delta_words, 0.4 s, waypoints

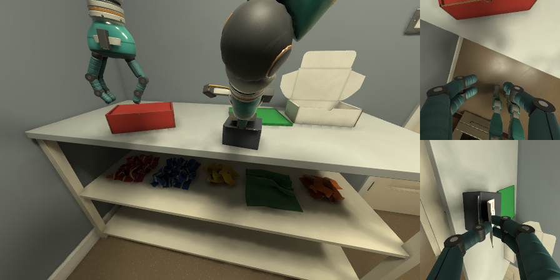R 89 116 367, 18 58 80, 14 -81 56, 0, tips 0 -4 143, 12 7 146, -12 8 146. L -221 71 365, -11 99 2, 98 11 15, 45, tips 0 32 145, 12 -30 146, -12 -30 146. Base. Head 0 28. Camera 1063, 0 47 88, 100 0 0

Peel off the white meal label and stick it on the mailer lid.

R left 4 up 46 near 13 tipaway 0t500519490i500480489m500482492 L right 0t500500500i500500500m500500500 B500500500 E500500
